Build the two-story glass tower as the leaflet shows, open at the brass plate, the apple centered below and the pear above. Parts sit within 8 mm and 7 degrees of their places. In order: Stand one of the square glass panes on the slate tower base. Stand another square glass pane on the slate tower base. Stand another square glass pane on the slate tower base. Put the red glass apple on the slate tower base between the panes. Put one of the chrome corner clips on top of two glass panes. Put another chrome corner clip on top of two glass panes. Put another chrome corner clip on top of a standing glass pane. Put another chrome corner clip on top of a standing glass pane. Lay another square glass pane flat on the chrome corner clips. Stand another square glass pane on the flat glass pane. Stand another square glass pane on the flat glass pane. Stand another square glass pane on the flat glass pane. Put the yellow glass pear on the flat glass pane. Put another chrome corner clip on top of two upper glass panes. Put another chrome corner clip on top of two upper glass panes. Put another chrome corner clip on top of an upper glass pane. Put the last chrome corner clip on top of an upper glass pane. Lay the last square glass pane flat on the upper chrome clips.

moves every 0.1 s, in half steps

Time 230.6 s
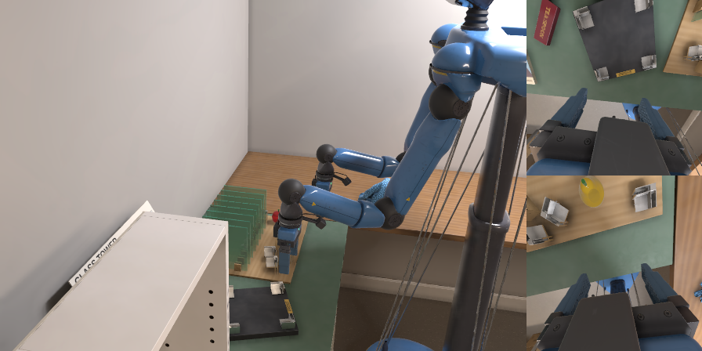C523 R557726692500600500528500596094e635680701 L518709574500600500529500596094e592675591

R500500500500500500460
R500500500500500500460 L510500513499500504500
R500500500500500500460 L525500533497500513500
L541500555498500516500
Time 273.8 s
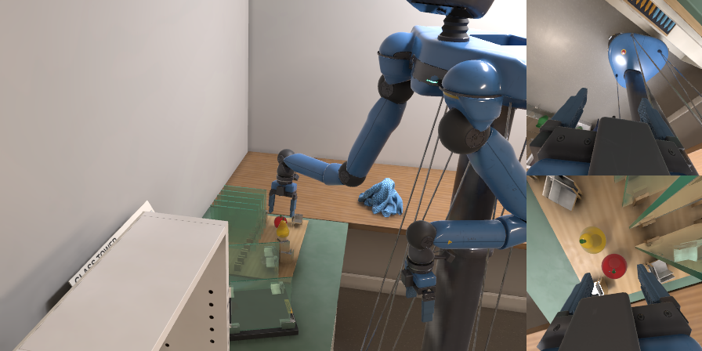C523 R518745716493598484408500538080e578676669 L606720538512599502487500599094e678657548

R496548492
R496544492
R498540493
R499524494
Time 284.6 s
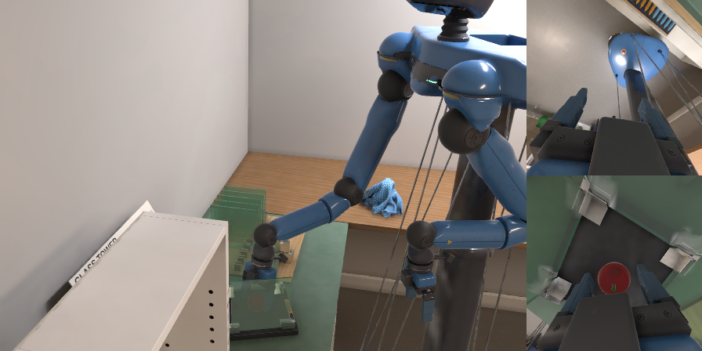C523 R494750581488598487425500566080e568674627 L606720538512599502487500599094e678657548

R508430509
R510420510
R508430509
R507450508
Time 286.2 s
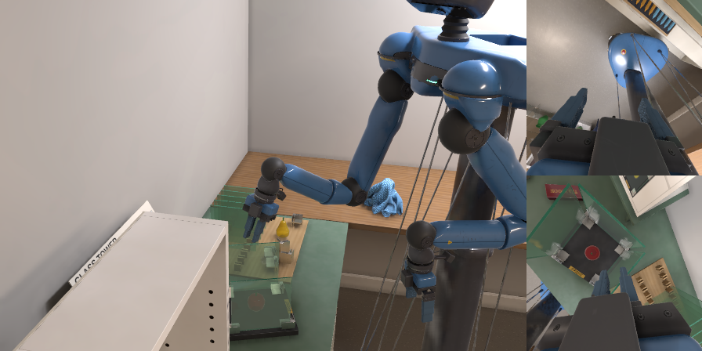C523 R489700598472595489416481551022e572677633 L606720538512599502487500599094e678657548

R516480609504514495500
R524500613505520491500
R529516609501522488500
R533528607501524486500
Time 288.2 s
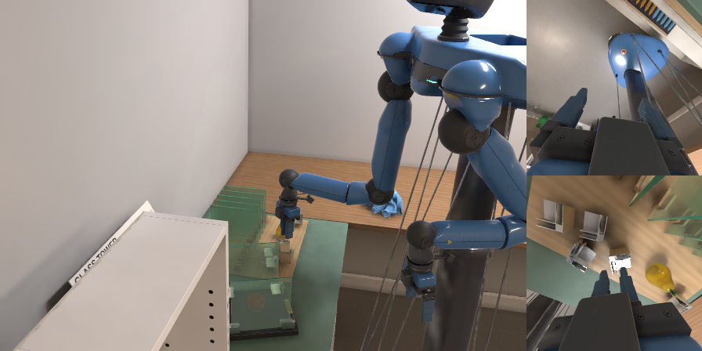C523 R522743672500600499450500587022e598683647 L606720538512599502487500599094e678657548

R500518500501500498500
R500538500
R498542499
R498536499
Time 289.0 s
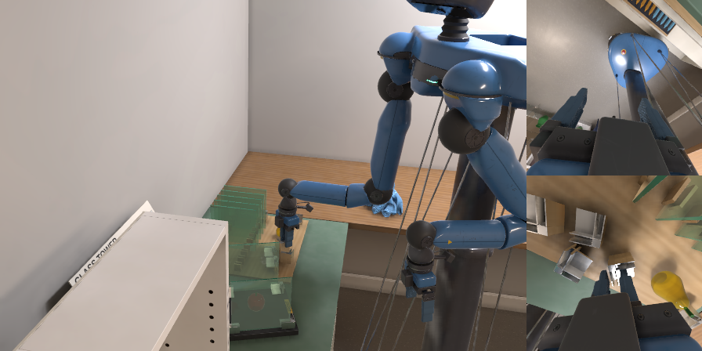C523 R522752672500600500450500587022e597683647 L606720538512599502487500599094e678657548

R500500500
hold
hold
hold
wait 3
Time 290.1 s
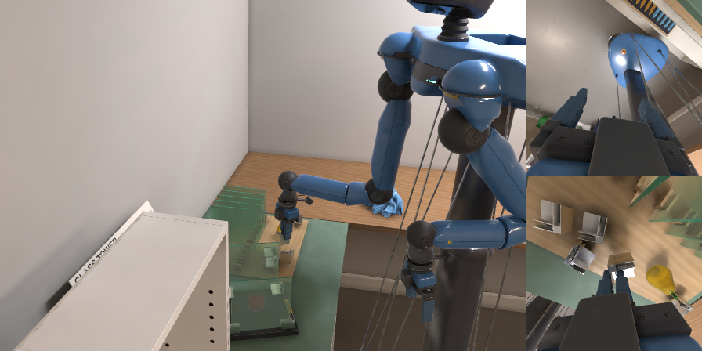C523 R521743672500600500450500587010e597683647 L606720538512599502487500599094e678657548

R472434471496502502500
R456442453493502505500
R444442438492502507500
R440440430492504507500
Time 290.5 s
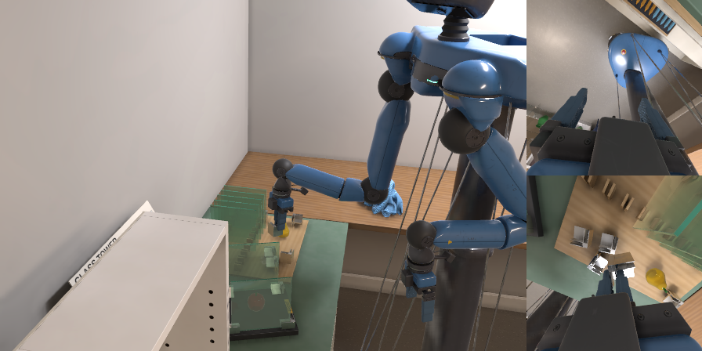C523 R513729662497600497451501587010e592682648 L606720538512599502487500599094e678657548

R440440425495504506500
R442442422495504506500
R445442418497504508500
R447444418499506507500
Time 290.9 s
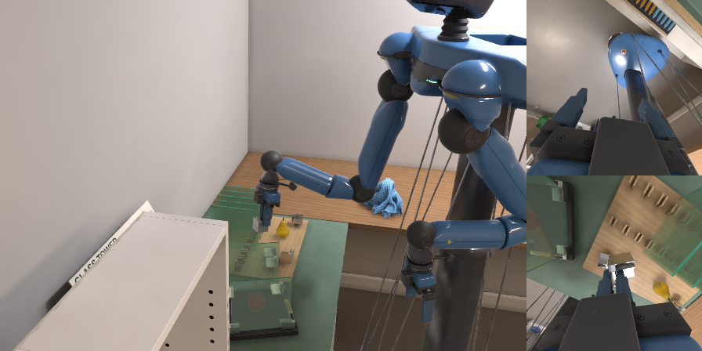C523 R499716645492599494454501589010e581680646 L606720538512599502487500599094e678657548

R447448415499508507500
R449450412498508509500
R452452412500508510500
R455454409500508510500
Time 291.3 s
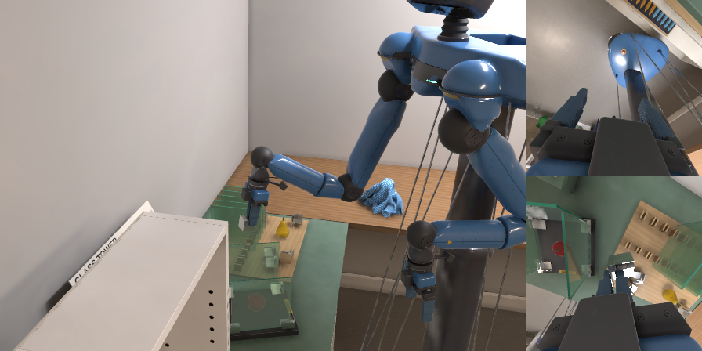C523 R488705626485599495460498592010e569677641 L606720538512599502487500599094e678657548

R457458405500510510500
R461462404500510510500
R465464402498510509500
R469466397499512507500
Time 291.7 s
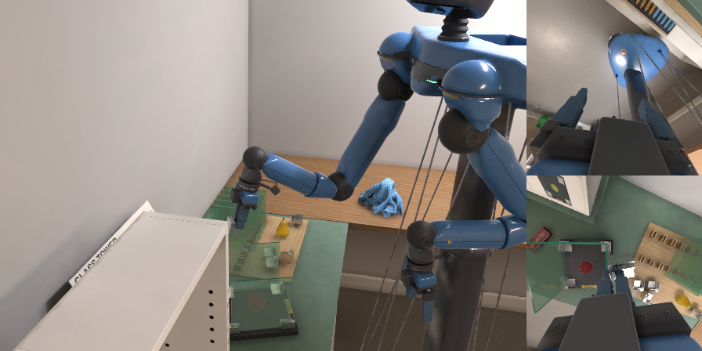C523 R478696604478598497467496594010e560672631 L606720538512599502487500599094e678657548

R473472395499512507500
R477476393498510506500
R484484394499510502500
R491492391498510496500
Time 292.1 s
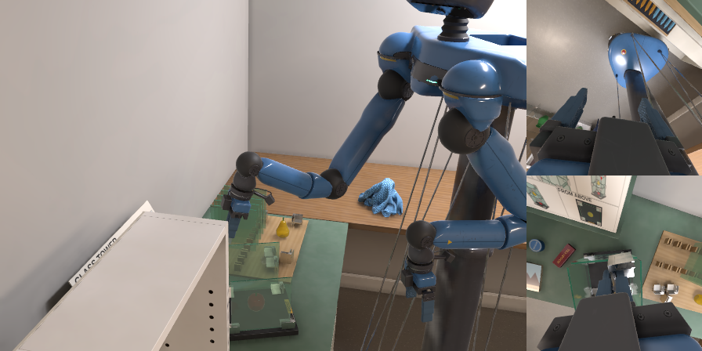C523 R473691581475597499476495597010e552663618 L606720538512599502487500599094e678657548

R504504391499508489500
R517518397499508482500
R530530417498508473500
R535536439499508469500
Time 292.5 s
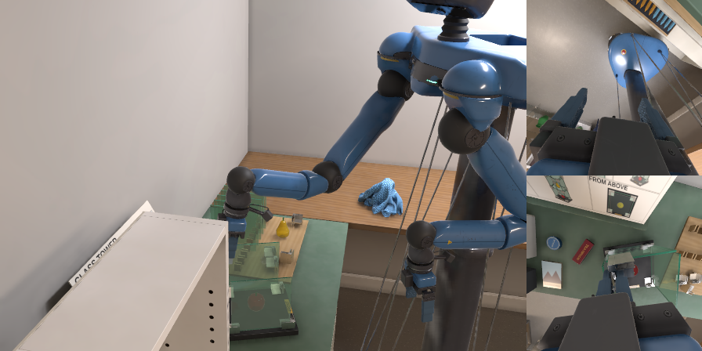C523 R476695558489599500482498598010e545651605 L606720538512599502487500599094e678657548

R527540465500504477500
R515542487499502489500
R507526498
R502506501
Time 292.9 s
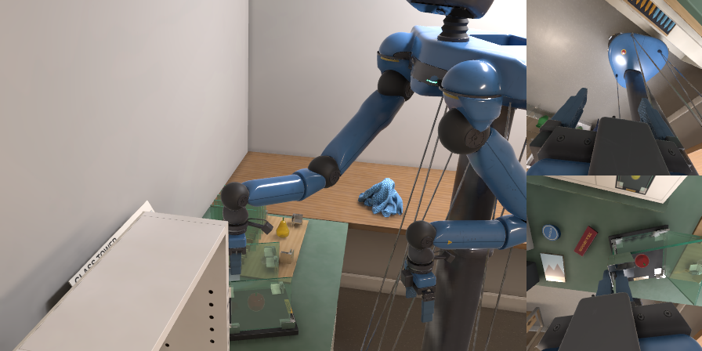C523 R480703553500600500485500599010e543647602 L606720538512599502487500599094e678657548

hold
R502500501501500498500
hold
hold
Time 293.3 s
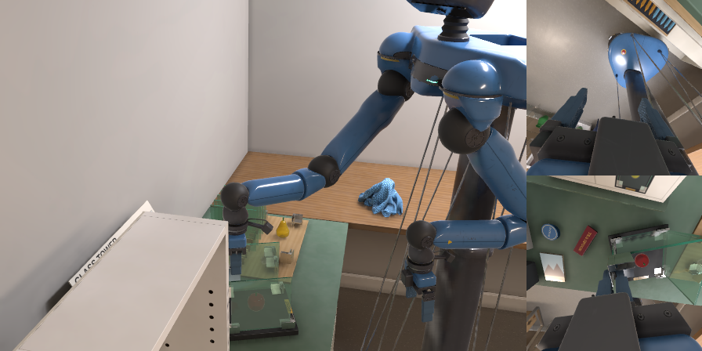C523 R480703553501600500485500599010e543646602 L606720538512599502487500599094e678657548

hold
R499500502
R499500502499498502500
R500504500
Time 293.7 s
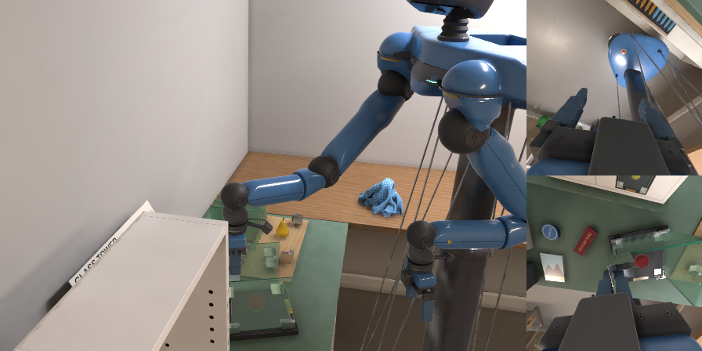C523 R479703553500600500484500599010e543646602 L606720538512599502487500599094e678657548

R500508500
R500506500
R498504499
R498502496
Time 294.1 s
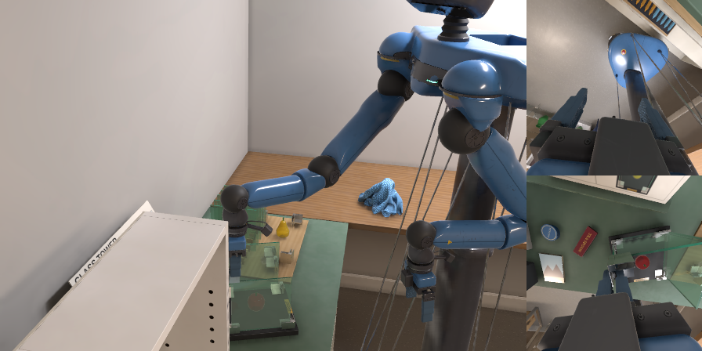C523 R479705553500600500484500599010e543646602 L606720538512599502487500599094e678657548

R498502496
R500504497
R500508497
R500510500
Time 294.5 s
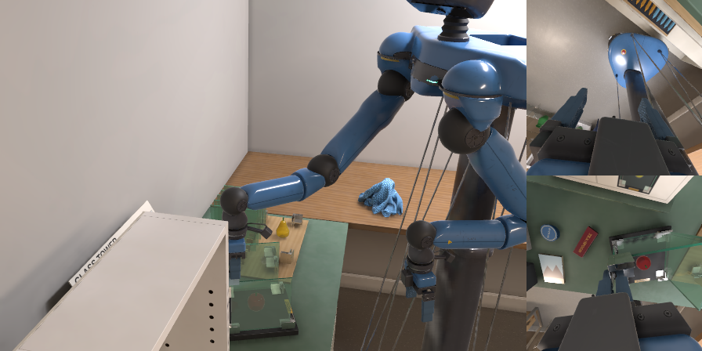C523 R479707553500600500484500599010e543645601 L606720538512599502487500599094e678657548

R500510503
R500510503
R502510501
R502510501
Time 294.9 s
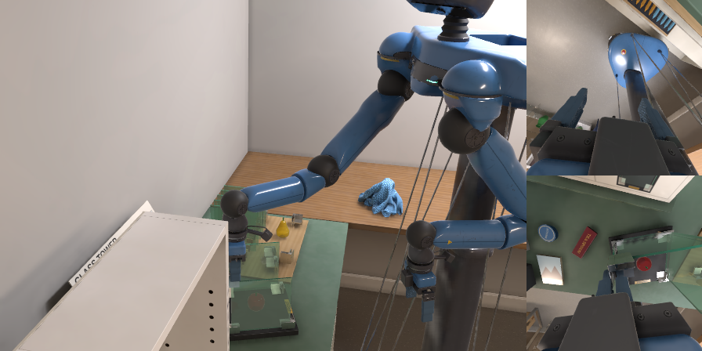C523 R479709553500600500484500599010e543646601 L606720538512599502487500599094e678657548

R502510501
hold
R502502501
hold
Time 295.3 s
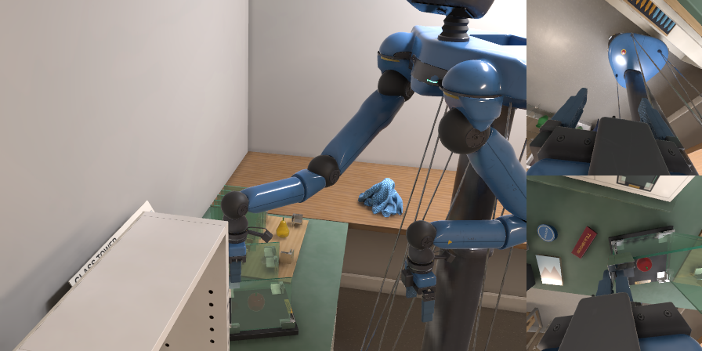C523 R479710553500600500484500599010e543646602 L606720538512599502487500599094e678657548

hold
R500500500500500500511
hold
R498500499
hold
R500498500
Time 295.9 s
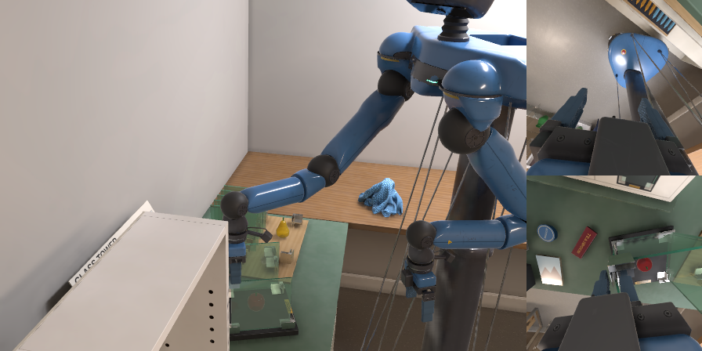C523 R479710553500600500484500599021e543646601 L606720538512599502487500599094e678657548

hold
hold
hold
R499472502
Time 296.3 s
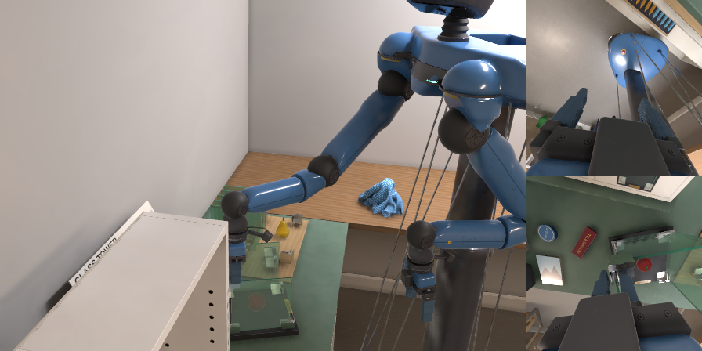C523 R479709553500600500484500599021e543646601 L606720538512599502487500599094e678657548

R498446506500498500500
R491446518500494500500
R480458535500488500500
R465470561500478500500
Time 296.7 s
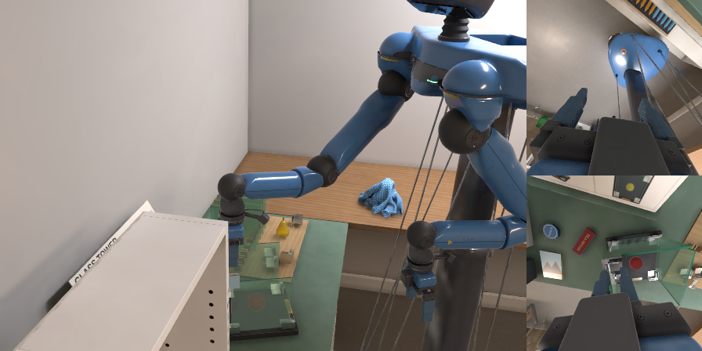C523 R476698559499600499477500597021e542647604 L606720538512599502487500599094e678657548

R456480582501472498500
R453488595501468496500
R454492601497468495500
R460496603495468493500
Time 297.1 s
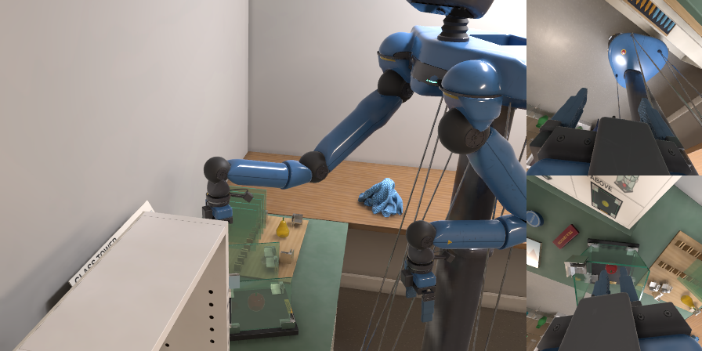C523 R466695581503600498454503589021e537648614 L606720538512599502487500599094e678657548

R466500605495468493500
R471504605494468495500
R475506607492470497500
R479506608491472495500
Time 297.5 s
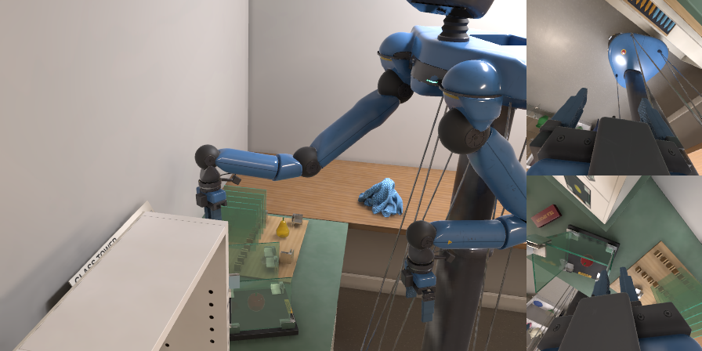C523 R460696604508599493435510575021e533649626 L606720538512599502487500599094e678657548

R482508608490472497500
R485510607488472499500
R489510608487474500500
R492510608488478503500
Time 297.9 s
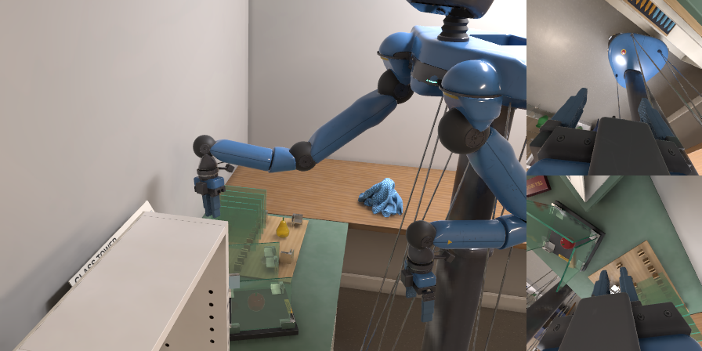C523 R457698629510598486421517559021e531649640 L606720538512599502487500599094e678657548

R495510610489480504500
R498508610489480504500
R499508608489482507500
R502508608491484508500
